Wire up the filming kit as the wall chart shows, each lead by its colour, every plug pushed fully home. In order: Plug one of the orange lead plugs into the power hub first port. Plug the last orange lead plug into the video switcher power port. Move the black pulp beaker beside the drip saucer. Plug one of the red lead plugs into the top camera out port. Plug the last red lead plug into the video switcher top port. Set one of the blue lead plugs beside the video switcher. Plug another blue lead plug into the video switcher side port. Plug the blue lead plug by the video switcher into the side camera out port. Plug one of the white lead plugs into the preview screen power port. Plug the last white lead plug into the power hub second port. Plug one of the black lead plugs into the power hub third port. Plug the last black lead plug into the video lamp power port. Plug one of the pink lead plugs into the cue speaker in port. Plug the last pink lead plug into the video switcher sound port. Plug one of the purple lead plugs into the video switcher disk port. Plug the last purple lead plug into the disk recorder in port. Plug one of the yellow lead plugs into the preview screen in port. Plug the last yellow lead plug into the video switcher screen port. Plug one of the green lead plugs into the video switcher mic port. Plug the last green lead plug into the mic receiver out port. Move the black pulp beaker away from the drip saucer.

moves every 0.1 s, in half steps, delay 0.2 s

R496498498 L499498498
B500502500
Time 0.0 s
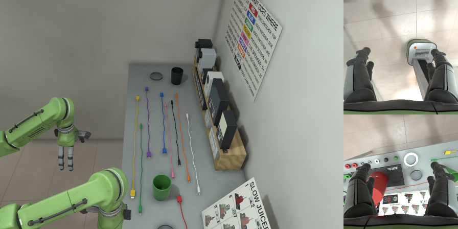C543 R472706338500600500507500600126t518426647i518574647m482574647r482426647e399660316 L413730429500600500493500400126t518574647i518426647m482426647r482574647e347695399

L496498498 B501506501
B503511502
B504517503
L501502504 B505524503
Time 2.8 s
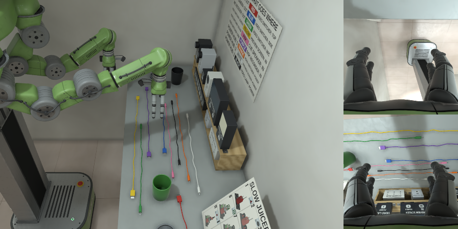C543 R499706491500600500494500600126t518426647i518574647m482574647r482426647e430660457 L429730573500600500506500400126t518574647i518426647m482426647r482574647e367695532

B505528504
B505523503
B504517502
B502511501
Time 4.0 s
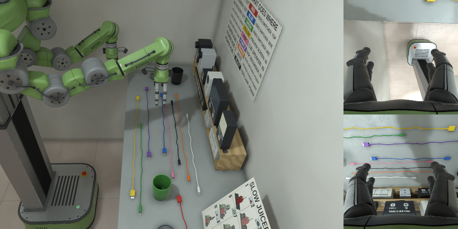C543 R501706510500600500492500600126t518426647i518574647m482574647r482426647e433660479 L430730592500600500508500400126t518574647i518426647m482426647r482574647e369695553

R497498495
hold
hold
hold
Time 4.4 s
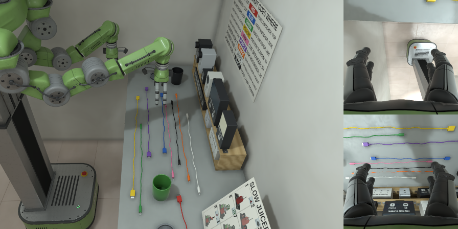C543 R501706511500600500492500600126t518426647i518574647m482574647r482426647e433660479 L430730592500600500508500400126t518574647i518426647m482426647r482574647e369695553

hold
hold
hold
hold
hold
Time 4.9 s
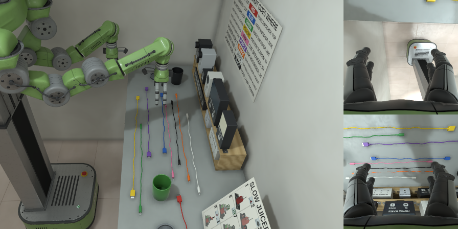C543 R501706511500600500492500600126t518426647i518574647m482574647r482426647e433660479 L430730592500600500508500400126t518574647i518426647m482426647r482574647e369695553

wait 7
R498496497 L498494497
R498484497e503484501 L498484497e503486501
R496466498e503468501 L499468498e503470501
R496452498e503456501 L497454499e504458502
R496450498e503452501 L496448498e504456502
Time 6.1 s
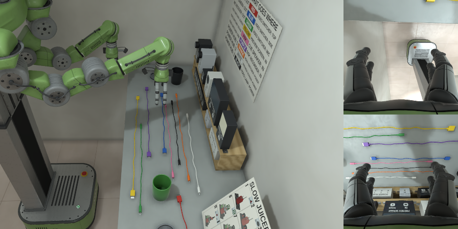C543 R501705511500600500492500600126t518426647i518574647m482574647r482426647e433659479 L430729592500600500508500400126t518574647i518426647m482426647r482574647e369693553

R498454497e503454501 L498452497e504456502
R498464497e503462501 L499462498e501460502
R498482497e503480501 L499480498e500478500
hold
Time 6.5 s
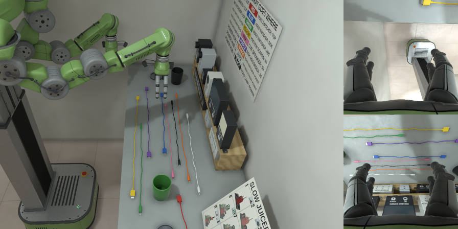C543 R501695511500600500492500600126t518426647i518574647m482574647r482426647e433649479 L430719592500600500508500400126t518574647i518426647m482426647r482574647e369684553

hold
hold
L496498498
hold
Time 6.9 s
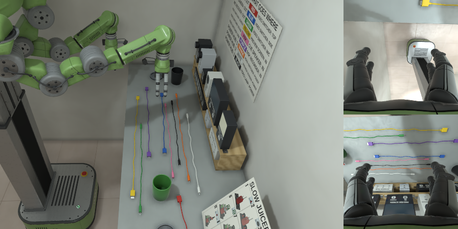C543 R501693511500600500492500600126t518426647i518574647m482574647r482426647e433647479 L430717592500600500508500400126t518574647i518426647m482426647r482574647e369681553

R496500498499500498500
R499504496495496496500
R504510495490490492500
R509518492484484487500
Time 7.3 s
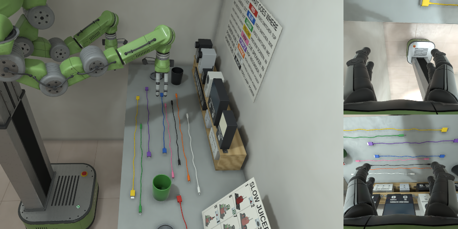C543 R501693511500600499492501600126t518426647i518574647m482574647r482426647e433647479 L430717592500600500508500400126t518574647i518426647m482426647r482574647e369681553

R513522491476478483500
R515522490470472477500
R519520492462466473500
R523514494454460468500e469550529
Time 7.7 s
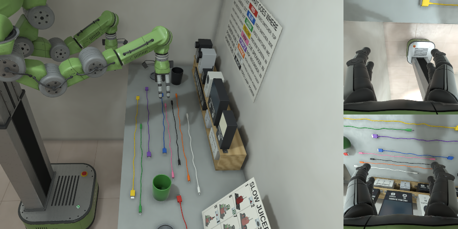C543 R504697509509599488482513597126t518426647i518574647m482574647r482426647e431650481 L430717592500600500508500400126t518574647i518426647m482426647r482574647e369681553

R524502500446454464500
R523490509440448461500
R519470524431442460500
R510450544422438456500e438566526 Le503498501
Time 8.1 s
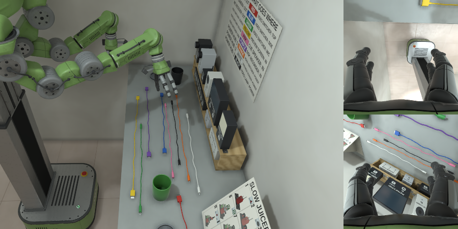C543 R511699508541583462461554575126t518426647i518574647m482574647r482426647e421662488 L430717592500600500508500400126t518574647i518426647m482426647r482574647e369681553

R495432567414436452500e431570520
R478418585408436451500e427568511
R463408595403438450500e431564499
R460408590400446452500e444558485
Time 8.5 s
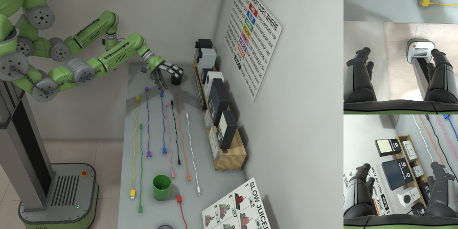C543 R514689516576545453460589521126t518426647i518574647m482574647r482426647e411672492 L430717592500600500508500400126t518574647i518426647m482426647r482574647e369681553

R469418575400454457500e461550475
R485432556401464461500e477540467
R498448540399472465500e489536459
R504468531398478468500e494532456
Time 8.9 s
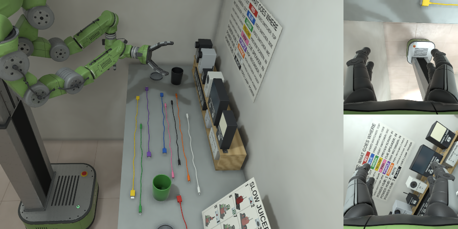C543 R507667538597485482500579439126t518426647i518574647m482574647r482426647e399685488 L430717592500600500508500400126t518574647i518426647m482426647r482574647e369681553

R501486530395482467500e496530455
R496502529394484468500e496526455
R494514523392488470500e494520456
R497522514391492468500e497514456
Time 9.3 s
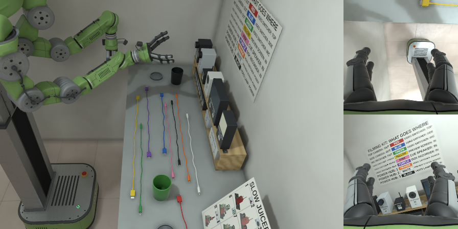C543 R508661546593464512522524405126t518426647i518574647m482574647r482426647e398690481 L430717592500600500508500400126t518574647i518426647m482426647r482574647e369681553

R502524503393494467500e499510460
R506526491394494466500
R506530481396494465500
R506536469396494465500e502502467
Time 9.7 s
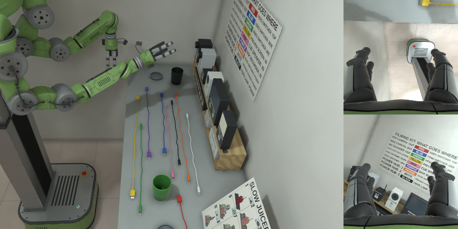C543 R508665551583468546523445420126t518426647i518574647m482574647r482426647e397692473 L430717592500600500508500400126t518574647i518426647m482426647r482574647e369681553

R505542458400492467500e503496469
R503548447403490467500
R502556438405488471500
R499560428408488476500
